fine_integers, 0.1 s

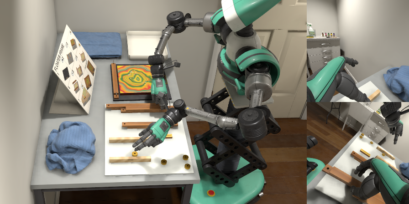R 389 7 53, -11 0 -99, 2 100 0, 34, tips 15 22 124, 24 71 125, 6 72 126, -10 41 66, -21 39 59. L 550 354 152, 74 -1 -67, -28 -91 -30, 96, tips 15 12 123, 24 -106 124, 6 -106 126, -10 -40 67, -21 -39 59. Base. Camera 721 1500 1300, -14 -76 -63, -99 13 7
38922,700,5350,-372,-30302,-46,3411,1543,2235,12421,2414,7099,12550,645,7194,12578,-962,4058,6628,-2149,3930,5947,55025,35395,15167,-26677,5749,-11893,9600,1515,1220,12302,2368,-10571,12432,645,-10635,12555,-1002,-3986,6673,-2105,-3895,5933,0,0,0

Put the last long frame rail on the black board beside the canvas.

38941,705,5115,-392,-30304,-52,3394,1555,2227,12423,2407,7067,12548,643,7199,12575,-964,4057,6577,-2125,3938,5895,55032,35402,15165,-26679,5748,-11898,9555,1505,1198,12309,2416,-10559,12434,643,-10652,12553,-1019,-4021,6653,-2104,-3877,5987,-7,9,1
